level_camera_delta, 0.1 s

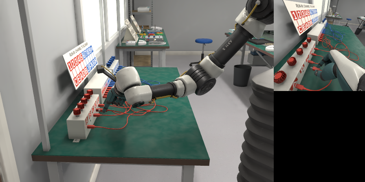R -131 412 910, -51 86 6, 12 0 99, 1, tips 16 34 125, 16 56 126, 7 45 62, -10 43 56, -22 42 51. Base. Camera 507, 0 35 94, 100 1 0

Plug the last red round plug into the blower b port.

R488526497500497499499t502513496i503486495m500500500r500500500l500500500 B500500500
